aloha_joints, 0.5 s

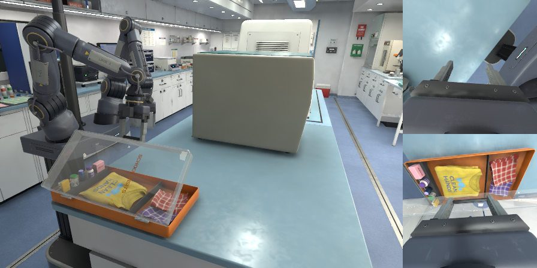R joints 0 32 20 97 -45 72 -50, 470 -190 239, 0 -24 -97, 100 0 0, 80. L joints -21 15 -12 139 -24 31 -30, 286 161 160, 1 -9 -100, -87 -49 4, 79. Torso joints 595. Base. Camera 1040 -917 579, -35 87 -34, 93 38 2
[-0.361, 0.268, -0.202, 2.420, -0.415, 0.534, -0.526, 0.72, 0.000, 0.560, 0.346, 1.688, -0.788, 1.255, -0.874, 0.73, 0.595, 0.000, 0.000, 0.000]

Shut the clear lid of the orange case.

[-0.360, 0.267, -0.203, 2.421, -0.415, 0.533, -0.527, 0.72, -0.165, 0.730, 0.276, 1.674, -0.914, 1.305, -0.649, 0.64, 0.595, 0.000, 0.000, 0.000]
